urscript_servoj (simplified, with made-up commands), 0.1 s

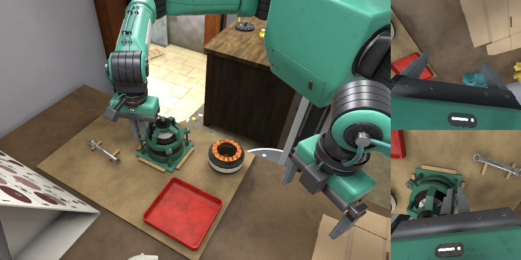R joints 92 19 -94 84 92 -87 -167, 634 -33 917, 0 -1 -100, 79 -61 0, 9. L joints 98 75 -82 124 100 -101 50, 441 369 1015, 0 0 -100, 0 100 0, 110. Torso joints 569. Base. Camera 754 502 1446, -35 -63 -69, -89 46 2
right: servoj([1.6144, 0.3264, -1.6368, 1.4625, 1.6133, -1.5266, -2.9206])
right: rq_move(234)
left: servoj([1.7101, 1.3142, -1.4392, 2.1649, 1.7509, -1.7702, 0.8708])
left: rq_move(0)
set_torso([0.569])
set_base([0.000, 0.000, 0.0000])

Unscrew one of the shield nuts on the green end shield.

right: servoj([1.6135, 0.3265, -1.6350, 1.4621, 1.6135, -1.5276, -2.9381])
right: rq_move(240)
